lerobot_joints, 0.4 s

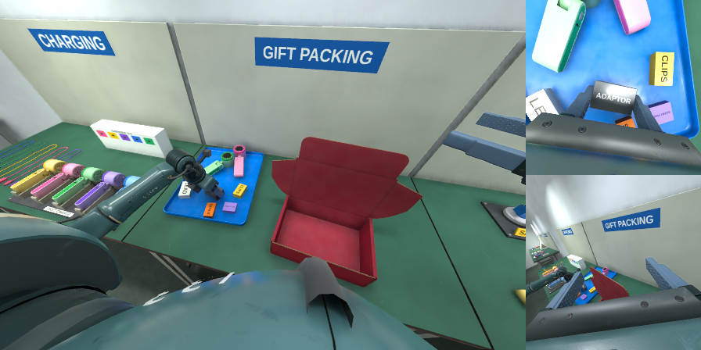R joints 21 28 26 133 -97 79 -12, 426 -234 1212, 70 71 -8, 71 -70 -1, 110. L joints 19 47 -23 100 -131 78 3, 485 319 832, 32 -12 -94, -34 -94 1, 66. Torso joints 422. Base. Camera 108 21 1353, 69 18 -71, 26 -97 0
{"right_j1.pos": 20.7, "right_j2.pos": 28.4, "right_j3.pos": 26.0, "right_j4.pos": 133.4, "right_j5.pos": -96.7, "right_j6.pos": 78.7, "right_j7.pos": -11.9, "right_grip.pos": 100, "left_j1.pos": 18.7, "left_j2.pos": 46.7, "left_j3.pos": -22.9, "left_j4.pos": 100.4, "left_j5.pos": -130.7, "left_j6.pos": 78.0, "left_j7.pos": 3.4, "left_grip.pos": 60, "t1.pos": 422.3, "forward.pos": 0.0, "left.pos": 0.0, "turn_left.pos": 0.0}

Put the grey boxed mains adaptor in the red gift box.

{"right_j1.pos": 20.6, "right_j2.pos": 28.3, "right_j3.pos": 26.0, "right_j4.pos": 133.4, "right_j5.pos": -96.7, "right_j6.pos": 78.7, "right_j7.pos": -12.0, "right_grip.pos": 100, "left_j1.pos": 21.6, "left_j2.pos": 50.3, "left_j3.pos": -19.0, "left_j4.pos": 108.9, "left_j5.pos": -125.1, "left_j6.pos": 87.3, "left_j7.pos": 5.6, "left_grip.pos": 59, "t1.pos": 422.7, "forward.pos": -0.3, "left.pos": 0.0, "turn_left.pos": 0.0}
